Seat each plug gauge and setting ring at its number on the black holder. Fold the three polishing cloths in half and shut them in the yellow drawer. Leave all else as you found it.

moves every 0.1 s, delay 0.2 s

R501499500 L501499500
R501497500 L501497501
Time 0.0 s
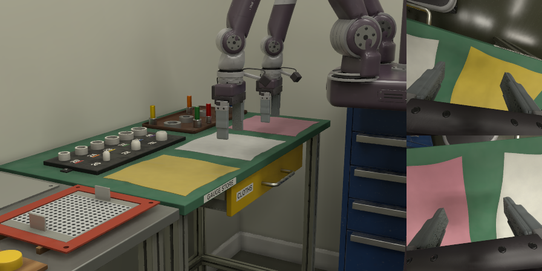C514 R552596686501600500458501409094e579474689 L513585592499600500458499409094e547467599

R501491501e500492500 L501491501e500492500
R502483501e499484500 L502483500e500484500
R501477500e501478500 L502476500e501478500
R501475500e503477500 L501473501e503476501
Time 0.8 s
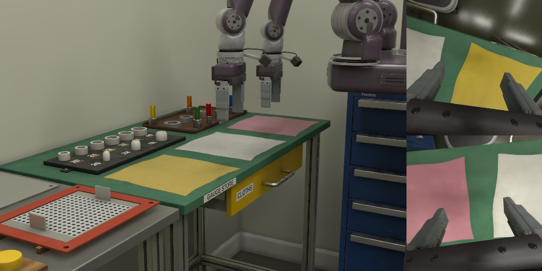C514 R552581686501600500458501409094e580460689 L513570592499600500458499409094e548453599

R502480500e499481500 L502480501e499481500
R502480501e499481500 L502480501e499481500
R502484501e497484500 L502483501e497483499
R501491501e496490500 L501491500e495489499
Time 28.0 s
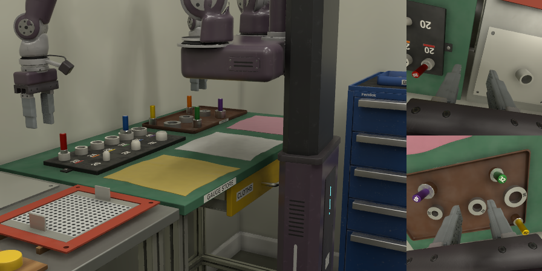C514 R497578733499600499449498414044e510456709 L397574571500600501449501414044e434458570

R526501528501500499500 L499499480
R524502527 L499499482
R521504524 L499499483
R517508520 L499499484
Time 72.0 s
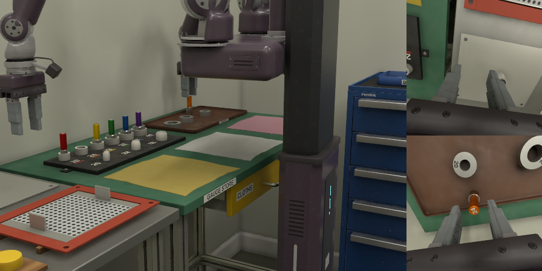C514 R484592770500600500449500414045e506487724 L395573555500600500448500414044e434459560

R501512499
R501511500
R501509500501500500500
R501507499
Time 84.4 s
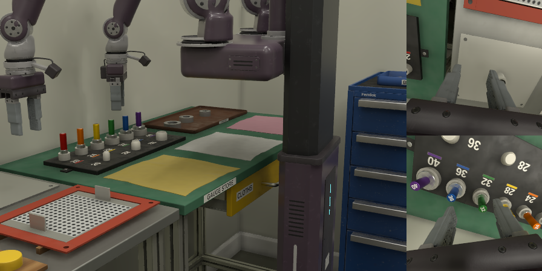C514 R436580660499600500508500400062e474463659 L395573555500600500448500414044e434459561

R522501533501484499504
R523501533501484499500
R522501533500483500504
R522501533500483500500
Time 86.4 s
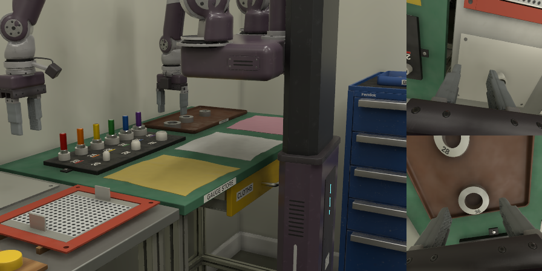C514 R471596712500600500585500448081e488473698 L395573555500600500448500414044e434459560

hold
hold
hold
hold
R501503500500499500500
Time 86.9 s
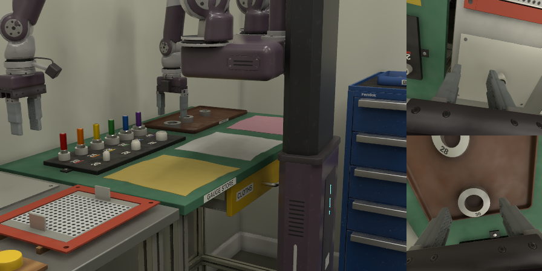C514 R471598712500600500585500448081e488473698 L395573555500600500448500414044e434459560

R500507500
R500509500
R500511501
R501512501
R501512500
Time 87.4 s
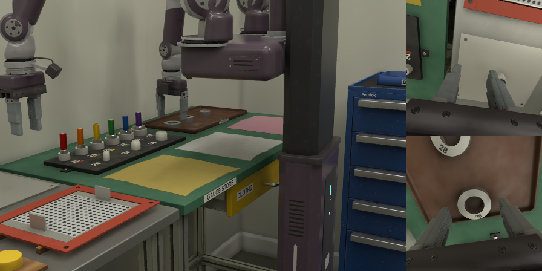C514 R471601712500600500586500449081e487477699 L395573555500600500448500414044e434459560

R501510500
R501507500
R501504499
hold
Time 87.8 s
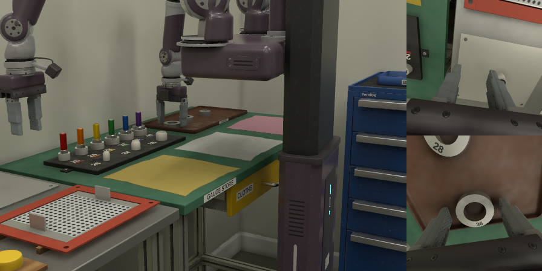C514 R471606712500600500586500449081e486482699 L395573555500600500448500414044e434459560

R501499500
R501499500500500500460
R501499500500500500460
R501499500500500500460
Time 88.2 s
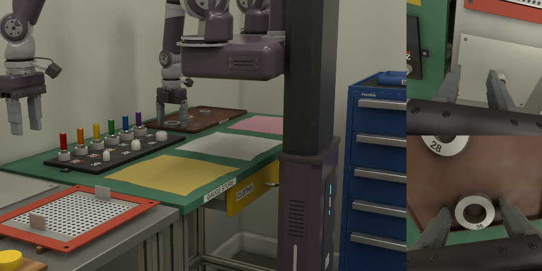C514 R471607712500600500586500449070e486482699 L395573555500600500448500414044e434459560

R501499500500500500490
R501499500500500500490
R501499500500500500490
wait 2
R501495500
R501490500
R501482500
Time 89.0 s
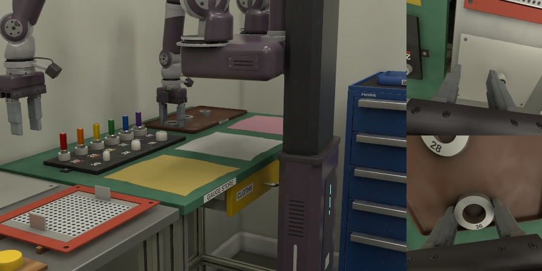C514 R471606712500600500586500449059e486481699 L395573555500600500448500414044e434459560

R501474499
R500470493
R500472485
R498482475
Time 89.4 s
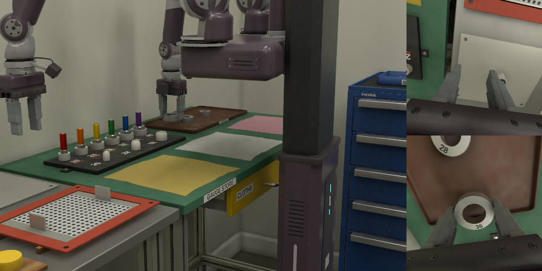C514 R471596711500600500586500449059e488472697 L395573555500600500448500414044e434459560

R497493467
R497498463
R497499463
R497499462
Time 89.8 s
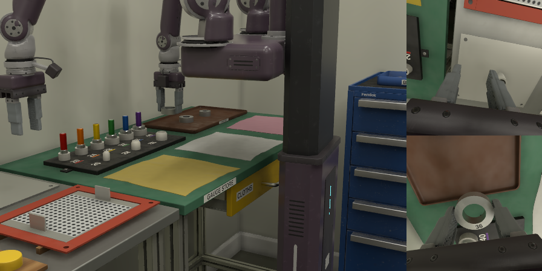C514 R469592696500600500586500449059e485467688 L395573555500600500448500414044e434459561

R497499462
R497499463
R497499463
R498499462
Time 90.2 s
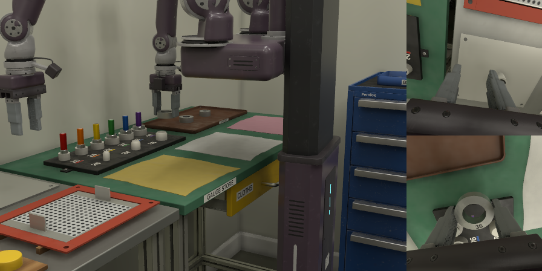C514 R467592680500600500586500449059e481466676 L395573555500600500448500414044e434459561

R498500464
R498504469
R498507475e498509481 Le499501500
R499509486
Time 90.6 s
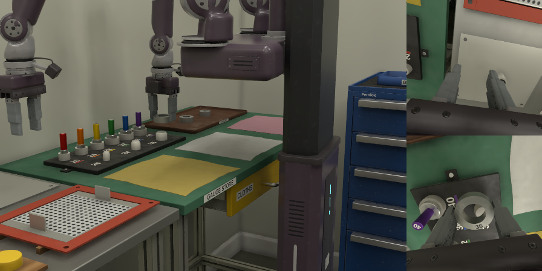C514 R465593665500600500586500449059e478466664 L395573555500600500448500414044e434459561

R500508495
R501504499
hold
hold
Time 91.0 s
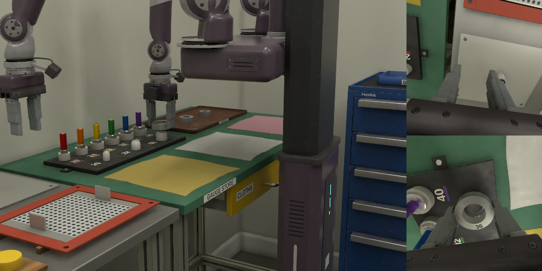C514 R465596663500600500586500449059e478470661 L395573555500600500448500414044e434459561

R501499500
R501501500
R501503499
R500504499
R500504500e502506500 Le499501500
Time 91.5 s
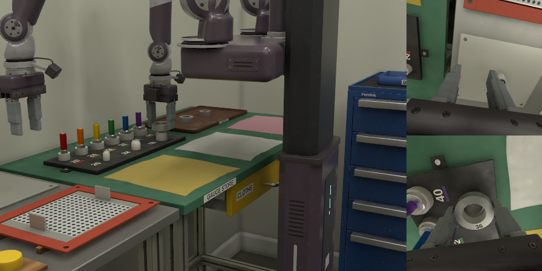C514 R465597662500600500586500449059e477471661 L395573555500600500448500414044e434459560

R501504500e504506500 Le498500500
R502503500
R501503500
R501504500
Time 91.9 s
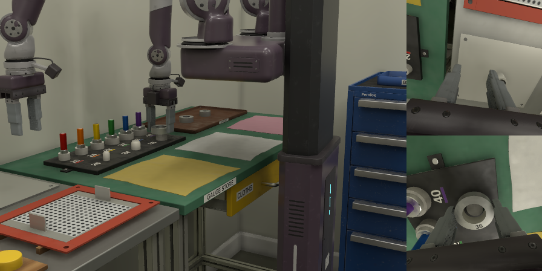C514 R465599662500600500586500449059e478473661 L395573555500600500448500414044e434459560

R501504500
R501504501e503506501 Le499501500
R501504501e505506501 Le498500500
R501503500
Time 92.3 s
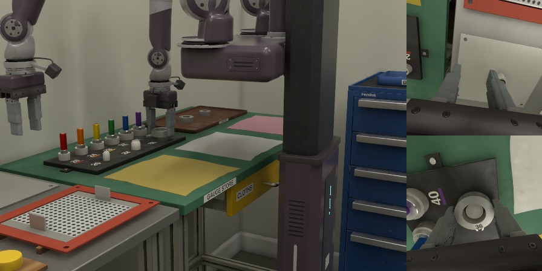C514 R465602662501600500586500449059e478476661 L395573555500600500448500414044e434459560

R501503500
R501504501
R501504501
R501504500
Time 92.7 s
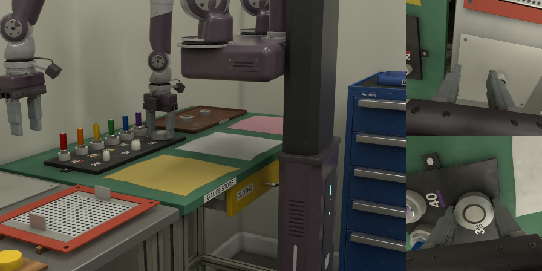C514 R465605662500600500586500449059e478478661 L395573555500600500448500414044e433459560

R501503500
R501499500
hold
hold
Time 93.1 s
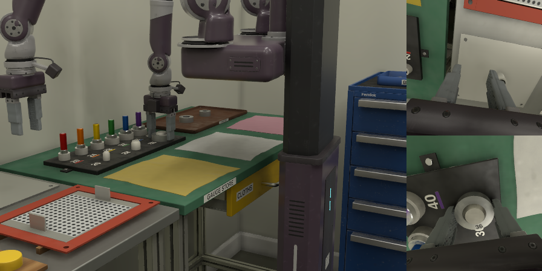C514 R465605662500600500586500449059e478479661 L395573555500600500448500414044e433459560

hold
hold
hold
R501499501500500500517
hold
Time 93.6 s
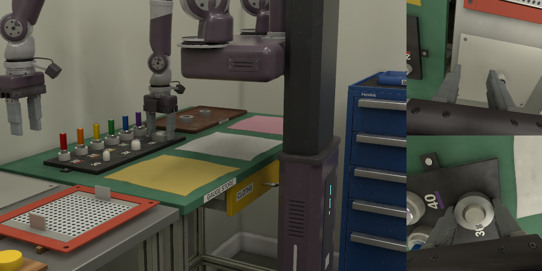C514 R465605662500600500586500449061e478479661 L395573555500600500448500414044e433458560

hold
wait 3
R501496500
R501492500
R502485500
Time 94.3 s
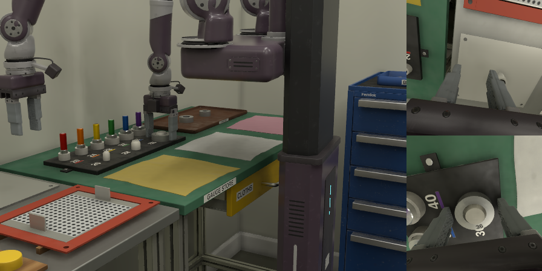C514 R465604662500600500586500449076e478478661 L395573555500600500448500414044e433459560

R502479502
R503476509
R505477517
R508486527
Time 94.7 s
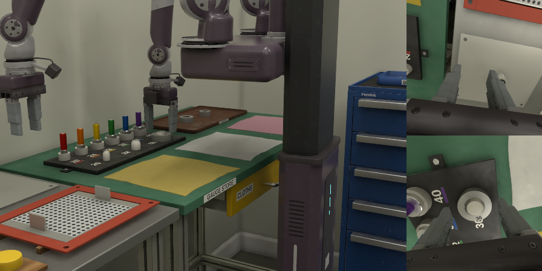C514 R465596664500600500586500449076e481470662 L395573555500600500448500414044e433459560

R509495536
R509499541500500500500
R510500541
R511500541
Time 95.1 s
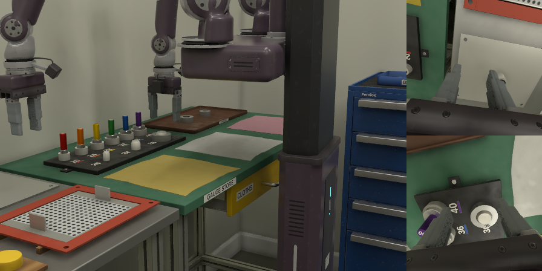C514 R468592678500600500586500449076e485467673 L395573555500600500448500414044e433459560

R511500541501500500497
R510500541501500500497
R510500540
R510500540
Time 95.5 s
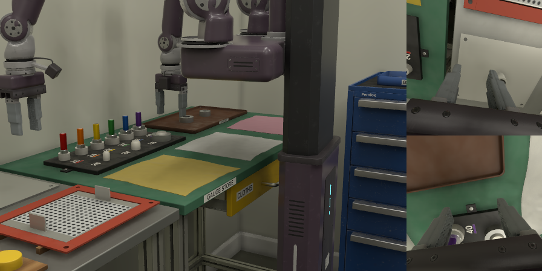C514 R472592695500600499586500449073e489468685 L395573555500600500448500414044e433459560

R510500541
R510500541
R510500540
R510500540
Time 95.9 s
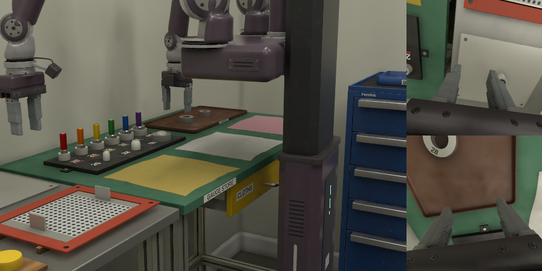C514 R477592714500600499586500449073e495469696 L395573555500600500448500414044e433459560

R510501540
R509502537
R508504533
R506510524
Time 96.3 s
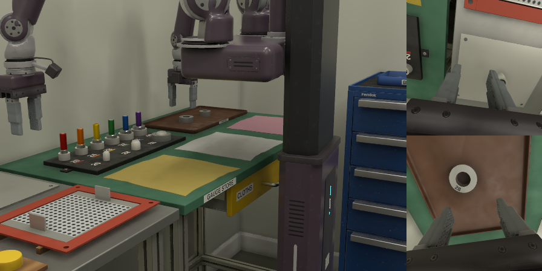C514 R480593729500600499586500449073e499473705 L395573555500600500448500414044e433458560

R504515514
R502513506
R501509502
R501504500
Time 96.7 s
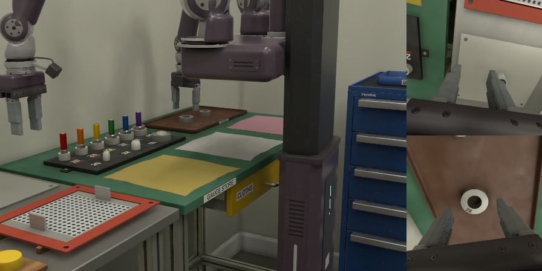C514 R482598737500600499586500449073e500479710 L395573555500600500448500414044e433458560

hold
hold
hold
hold
R500499499
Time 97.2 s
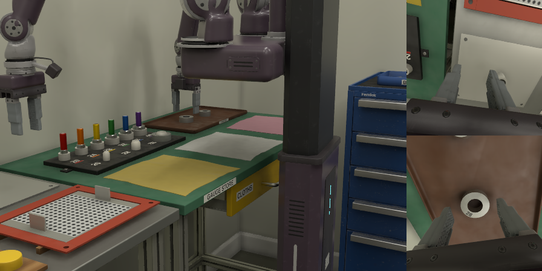C514 R482599737500600500586500449073e500480710 L395573555500600500448500414044e433458560

hold
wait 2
R501502499
R502505499
R502507500
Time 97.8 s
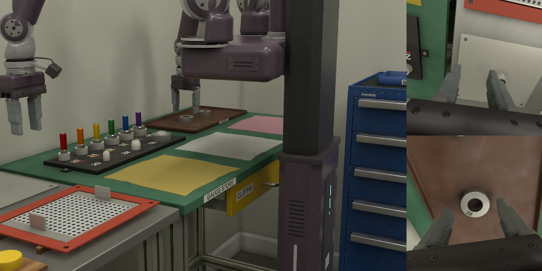C514 R482600736500600500586500449073e500480710 L395573555500600500448500414044e433458560

R502508500
R501509500500501500500
R501509500
R501507499
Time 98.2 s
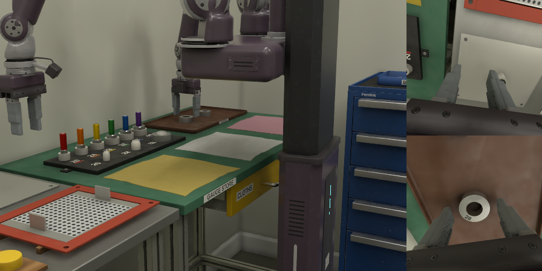C514 R482604737500600500586500448073e500483711 L395573555500600500448500414044e433458560

R501505500
R501503499
hold
hold
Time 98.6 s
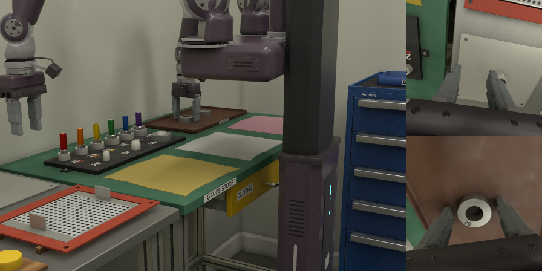C514 R482607736500600500586500448073e499486712 L395573555500600500448500414044e433458560

R501499500500500500460
R501499500500500500460
R500499500500500500460
R500499500500500500490
R501499500500500501490
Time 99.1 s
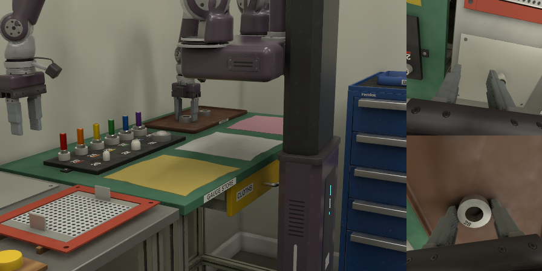C514 R482606736500600500586500448051e499486712 L395573555500600500448500414044e433458560

R501499499500500501490
hold
hold
hold
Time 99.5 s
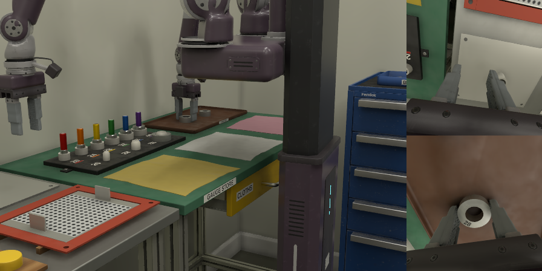C514 R482606736500600500586500448051e500486712 L395573555500600500448500414044e433458560

R501497500
R501493500
R501488500
R501483499
R500477499
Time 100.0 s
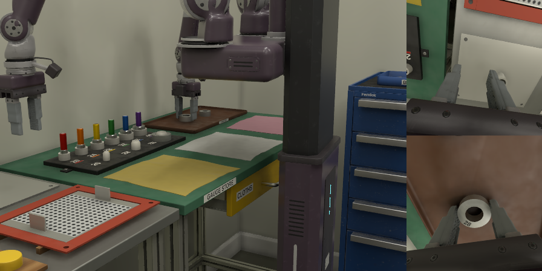C514 R482604736500600500586500448051e500484711 L395573555500600500448500414044e433458560

R500474496
R499477487
R497482477
R496489469
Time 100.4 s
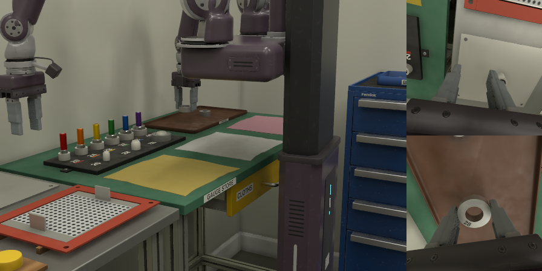C514 R482594734499600500585501448051e501475708 L395573555500600500448500414044e433458560

R496495464
R495498461
R495499460
R495499460e491496476 Le499501500
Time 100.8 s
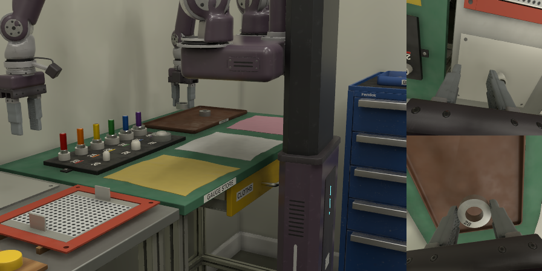C514 R479592717500600500586500448051e497469700 L395573555500600500448500414044e433458560

R495498460
R495498460
R495498460
R494498461
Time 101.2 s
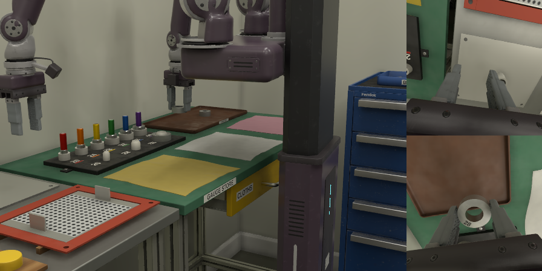C514 R477591702500600500586500448051e493467689 L395573555500600500448500414044e433458560

R495499461
R493499460
R491499461
R488499462
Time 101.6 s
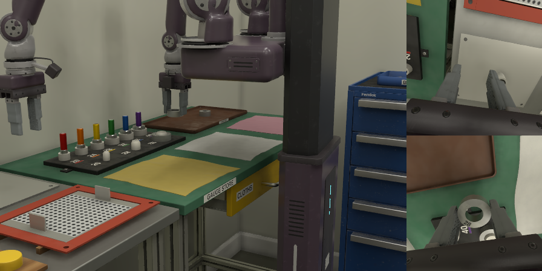C514 R474591685500600500585501448051e488465678 L395573555500600500448500414044e433458560

R484499463e492503471 Le499501500
R482500464e492503471
R482500464e492505472
R482500465
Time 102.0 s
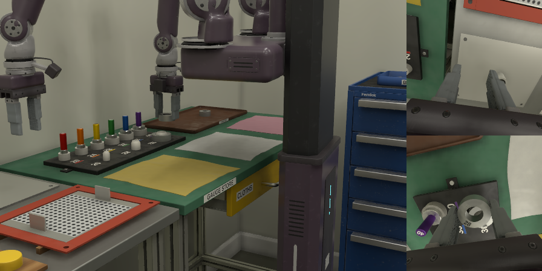C514 R467591669500600501586500448051e484466665 L395573555500600500448500414044e433458560

R482500465499500500500
R482499465
R482500465
R483500467
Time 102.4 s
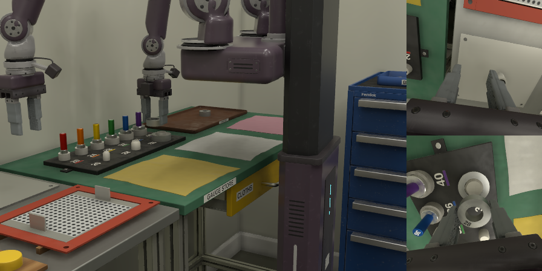C514 R459592654500600501586500448051e481468654 L395573555500600500448500414044e433459560

R485500470
R487500473
R488501476
R491505482
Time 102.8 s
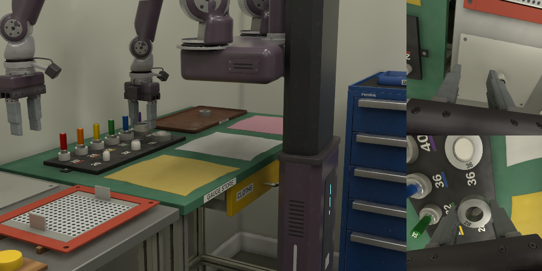C514 R451592639500600501586500448051e479470645 L395573555500600500448500414044e433459561

R494508489
R498508495
R500505499
R501502500
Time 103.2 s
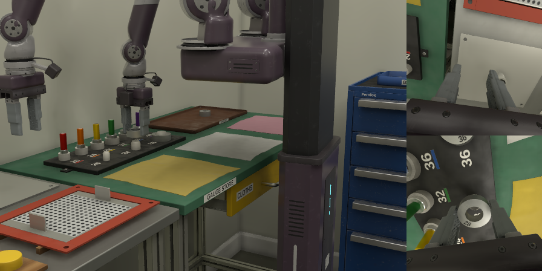C514 R448596635500600500586500448051e477474641 L395573555500600500448500414044e433459561

hold
hold
hold
R501500501
R500502501
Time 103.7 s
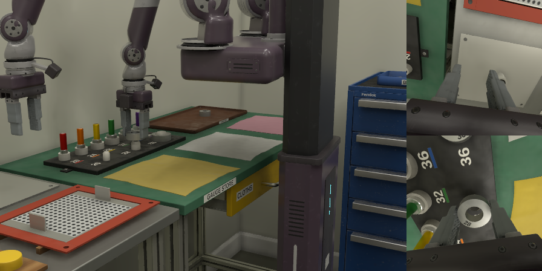C514 R448596634500600500586500448051e476475641 L395573555500600500448500414044e433459560

R500503501
R501504501
R502504501
R502504500
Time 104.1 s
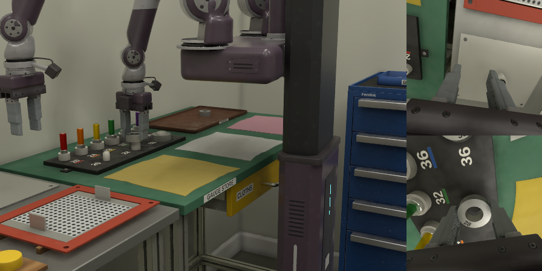C514 R448598635500600500586500448051e476477641 L395573555500600500448500414044e433459561

R501504500
R501503500
R501503501
R501504501
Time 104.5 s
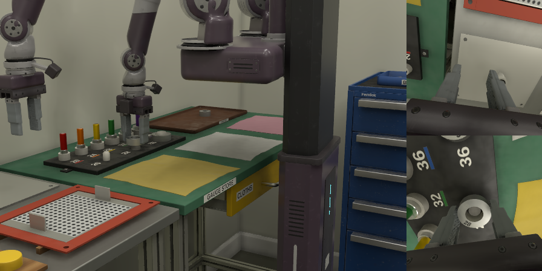C514 R448601635500600500586500448051e475479641 L395573555500600500448500414044e434459561

R501504500
R500504500
R501504501
R501503501
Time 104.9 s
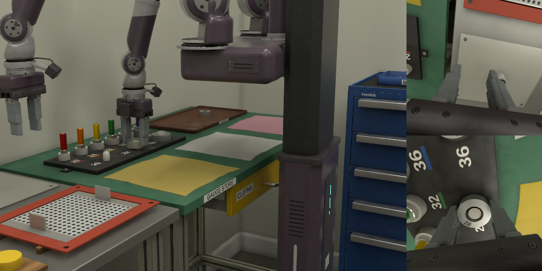C514 R448603635500600500586500448051e474481640 L395573555500600500448500414044e433459561

R500503500
R500504500
R501499500
hold
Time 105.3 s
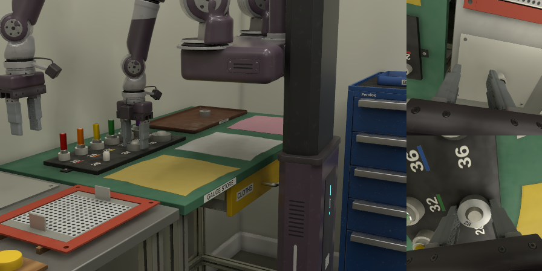C514 R448604635500600500586500448051e474482640 L395573555500600500448500414044e433459561

hold
hold
hold
hold
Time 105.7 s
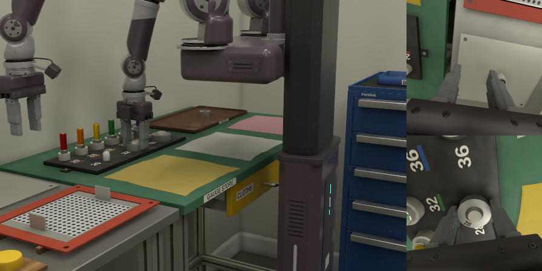C514 R448604635500600500586500448051e474482640 L395573555500600500448500414044e433459561

R501499501500500500517
hold
hold
hold
hold
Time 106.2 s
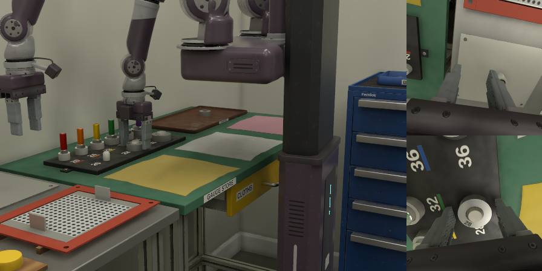C514 R448604635500600500586500448068e474482640 L395573555500600500448500414044e433459561

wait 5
R501497501
R501495501
R501491501
R502486501
R502482501
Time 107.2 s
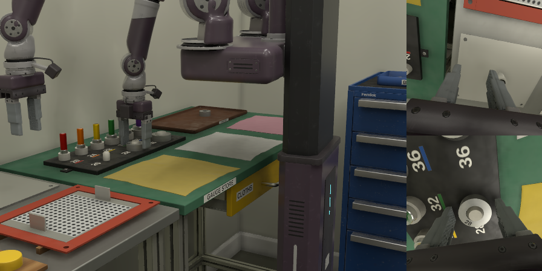C514 R448603635500600500586500448068e474480641 L395573555500600500448500414044e433459561

R503480503
R507480510
R511484519
R514491526
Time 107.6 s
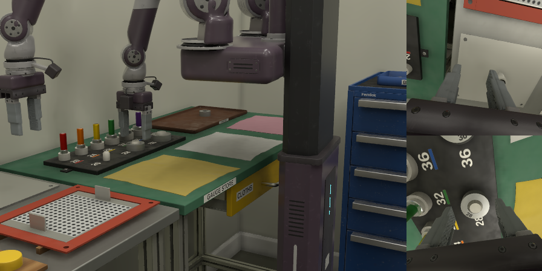C514 R449595636500600500586500448068e477473642 L395573555500600500448500414044e433459561

R516496530
R518498533
R519499535
R520499536
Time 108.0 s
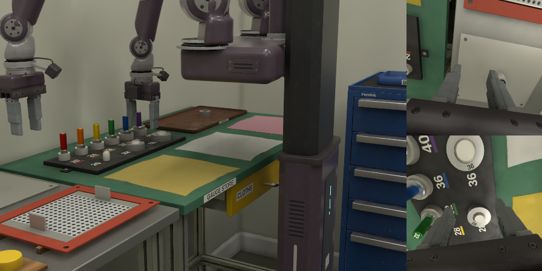C514 R455592647500600500586500448068e480468651 L395573555500600500448500414044e433459561

R520499536
R520499536
R520499537501499500500
R520499537
